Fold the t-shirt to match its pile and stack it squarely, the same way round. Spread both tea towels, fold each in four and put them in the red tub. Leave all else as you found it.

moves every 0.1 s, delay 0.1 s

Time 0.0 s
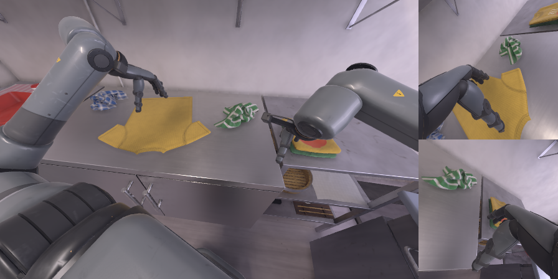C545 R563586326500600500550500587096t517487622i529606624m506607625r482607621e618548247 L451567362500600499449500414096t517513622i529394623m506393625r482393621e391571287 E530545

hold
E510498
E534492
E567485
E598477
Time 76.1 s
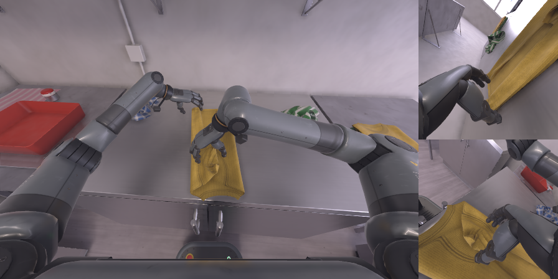C549 R504606322520598500402520495079t516499624i528594625m506594625r483594622e601569296 L483609395528591531405531495078t516501624i528406625m506406625r483406621e416578299 E500549

R500500500500500499500i501507499r499508499 Li501493498r499492500
Rr500504499 Li500496499r500496500
Rt500498500 L501500500
Rr500501500
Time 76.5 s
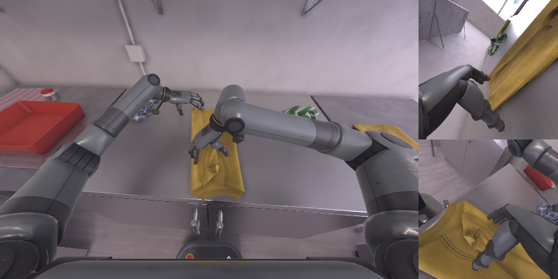C549 R504606322523597500403523495096t517488622i529605624m506607625r482606621e599569297 L482609394532589532407536495096t517512622i529398625m506393625r482394621e415580297 E500549

hold
hold
hold
hold
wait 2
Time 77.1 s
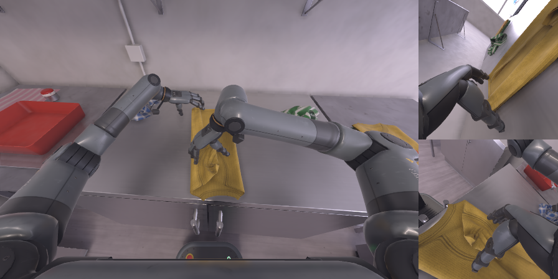C549 R504606322523597500403523495096t517487622i529604624m506607625r482607621e599569297 L483609394532589532407536495096t517513622i529394623m506393625r482393621e415580298 E500549

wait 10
R501502500 L503499503
R502504499 L506499506
R503506499 L508499508
R505506499 L509499508
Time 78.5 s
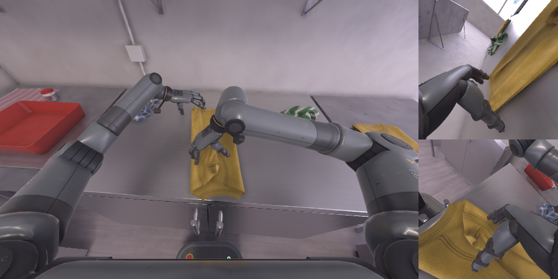C549 R504607322523597500403523495096t517487622i529604624m506607625r482607621e600569297 L484609396532589531407536495096t517513622i529394623m506393625r482393621e416580299 E500549

R506504499 L509499508
R506503499 L510499508
R508503499 L510500508
R510502500 L511500507
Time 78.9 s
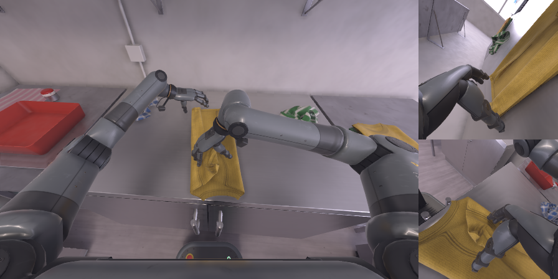C549 R507609321523597500403523495096t517487622i529604624m506607625r482607621e602570295 L488608400532589531407536495096t517513622i529394623m506393625r482393621e422578302 E500549

R512500500 L511500506
R513500500 L512500505
R515500501 L511502504
R516500501 L512504502
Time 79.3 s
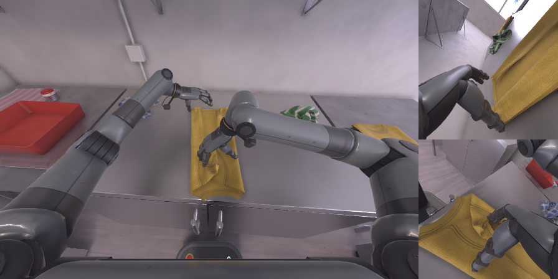C549 R512610321523597501403523495096t517487622i529604624m506607625r482607621e606569292 L493609402532589531407536495096t517513622i529394623m506393625r482393621e427576305 E500549

R517501501 L512504502
R516501500 L512504502
R516500500 L512503501
R517501501 L512502500
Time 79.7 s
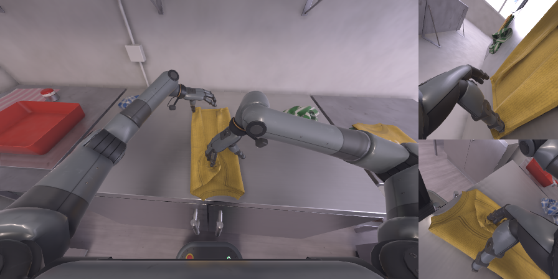C549 R518610322523597501403523495096t517487622i529604624m506607625r482607621e611568287 L498610403532589531407535495096t517513622i529394623m506393625r482393621e431576306 E500549

R518501501 L511501501e505495503
R518500501 L511501501e506495503
R519500500 L511501500
R519500500 L511501500
